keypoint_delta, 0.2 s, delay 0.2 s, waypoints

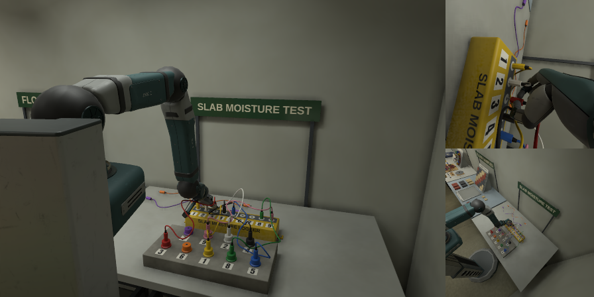R -27 518 1077, 68 67 31, -39 -3 92, 2, tips 18 33 108, 18 56 110, 6 45 62. Base. Camera 597, 0 25 97, 100 0 0

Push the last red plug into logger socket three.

R500506499499501504502501495t503528479i506474478m500499501
